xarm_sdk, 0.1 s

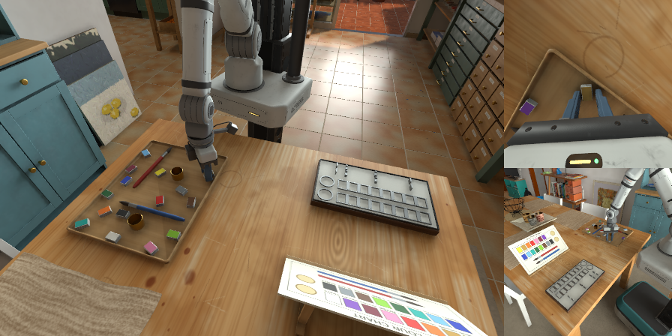R 468 125 20, 1 0 -100, 56 83 0, 28. Camera 866 519 574, -62 -36 -70, -52 86 1
arm.set_servo_cartesian([468.4, 125.4, 20.4, 179.8, 0.3, 145.9])
arm.set_gripper_position(218)

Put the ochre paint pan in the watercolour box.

arm.set_servo_cartesian([468.2, 125.2, 20.3, 179.8, 0.3, 145.9])
arm.set_gripper_position(133)
